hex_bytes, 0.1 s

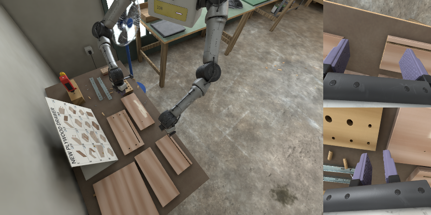R -248 865 665, 0 100 0, 81 0 -59, 24. L 72 829 378, 6 98 20, 57 13 -81, 94. Base. Camera 1700, 4 85 53, 100 -5 0

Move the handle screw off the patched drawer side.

8559167F28087FF7A0BD8800800800800800800000800800800
